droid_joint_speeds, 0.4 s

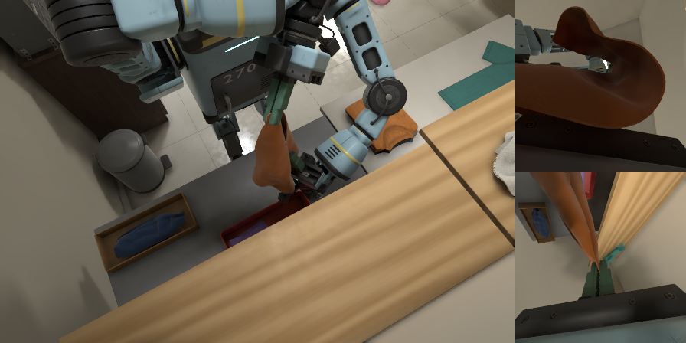R joints 157 9 -101 106 110 -114 -27, 354 -97 574, 44 -59 -67, 89 39 24, 2. L joints 75 6 -112 74 54 105 159, 352 -50 358, -18 -27 95, 87 41 28, 2. Torso joints 500. Base. Camera 610 -234 1045, -35 13 -93, 47 88 -6

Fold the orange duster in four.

[-0.01, 0.02, 0.00, 0.01, 0.01, 0.01, 0.00, 0.97, -0.02, 0.17, 0.08, 0.18, -0.12, -0.18, -0.58, 0.97, 0.000, 0.000, 0.000, 0.000]
